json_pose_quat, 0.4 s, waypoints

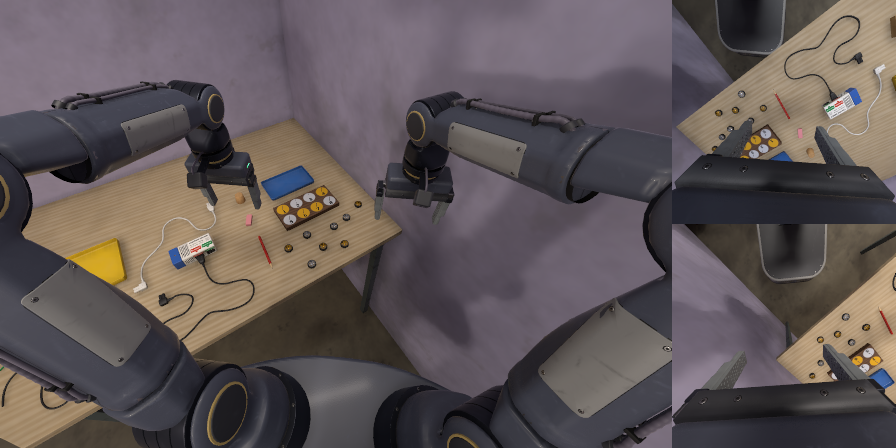R 434 -100 274, 0 0 -100, 0 100 0, 110. L 436 273 272, 0 0 -100, 0 100 0, 90. Camera 46 9 739, 60 6 -80, 11 -99 0
{"right": {"position": [0.434, -0.100, 0.274], "rotation": [0.001, 0.000, -1.000, 0.000], "gripper": 0.110}, "left": {"position": [0.436, 0.273, 0.272], "rotation": [0.001, 0.000, -1.000, 0.000], "gripper": 0.090}}

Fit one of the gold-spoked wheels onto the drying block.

{"left": {"position": [0.475, 0.219, 0.124], "rotation": [-0.001, 0.000, -1.000, 0.000], "gripper": 0.036}}
